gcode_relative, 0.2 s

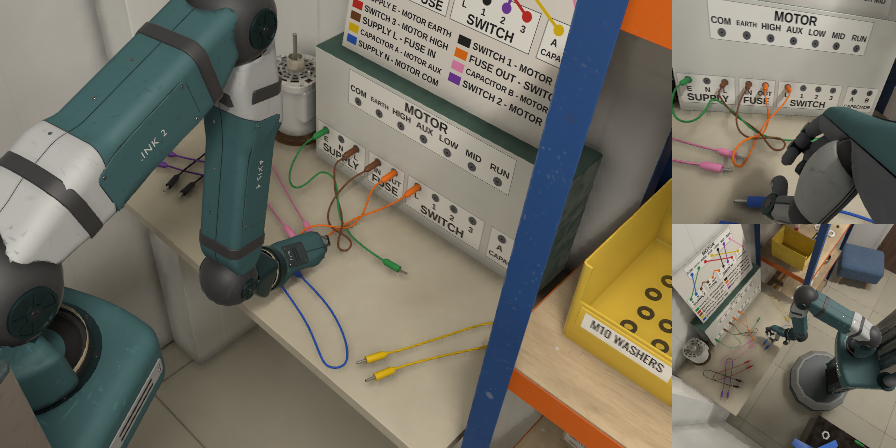R 507 -118 861, 54 26 -80, 58 -80 14, 7, tips 17 31 106, 18 63 108, 7 43 74. Base. Camera -258 -393 1717, 69 19 -70, 27 -96 1

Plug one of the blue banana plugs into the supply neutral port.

G91 G1 X-8.0 Y-1.3 Z-10.9 A0.1 B-0.2 C-0.2 S6.7
